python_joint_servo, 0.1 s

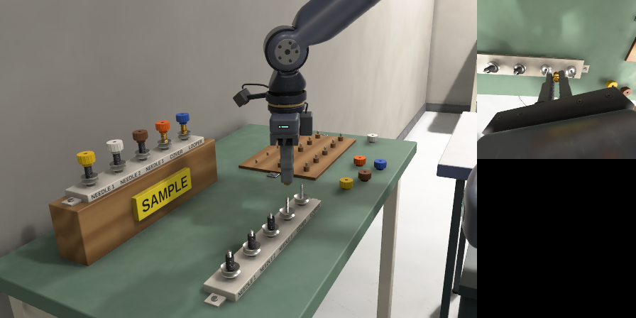R joints -30 39 88 -1 54 10, 458 228 91, 1 -1 -100, 35 -93 1, 12. Torso joints 529. Base. Camera 123 930 410, 50 -80 -35, -86 -51 -5
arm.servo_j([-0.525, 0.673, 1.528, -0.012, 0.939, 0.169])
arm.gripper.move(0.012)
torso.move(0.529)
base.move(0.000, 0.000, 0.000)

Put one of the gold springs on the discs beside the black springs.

arm.servo_j([-0.577, 0.690, 1.517, -0.005, 0.933, 0.217])
arm.gripper.move(0.007)
